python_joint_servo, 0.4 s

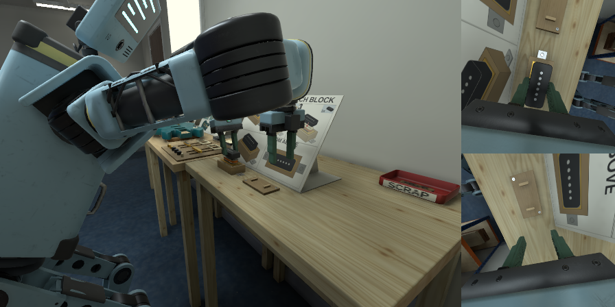R joints -25 111 63 107 102 -92 134, 469 -404 114, 1 -1 -100, 99 -16 1, 51. L joints 131 -5 -97 70 -71 72 -26, 499 -149 73, -4 -25 -97, -99 16 0, 35. Torso joints 354. Base. Camera 23 -746 285, 60 75 -28, 78 -63 -3
right.servo_j([-0.438, 1.934, 1.105, 1.862, 1.779, -1.606, 2.342])
right.gripper.move(0.051)
left.servo_j([2.290, -0.094, -1.699, 1.229, -1.246, 1.264, -0.449])
left.gripper.move(0.035)
torso.move(0.354)
base.move(0.000, 0.000, 0.000)

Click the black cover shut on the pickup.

right.servo_j([-0.438, 1.935, 1.105, 1.862, 1.779, -1.605, 2.343])
left.servo_j([2.260, -0.095, -1.720, 1.234, -1.268, 1.236, -0.447])
left.gripper.move(0.000)
